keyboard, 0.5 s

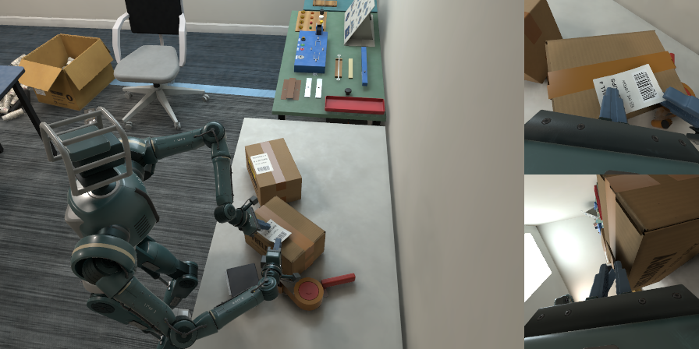R 9 1324 877, 18 21 96, 0 98 -21, 13. L -33 1334 963, 68 70 22, 30 0 -95, 0. Base. Camera 1496, -3 73 68, 100 4 0

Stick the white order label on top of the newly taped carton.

R> a6 r23 s33
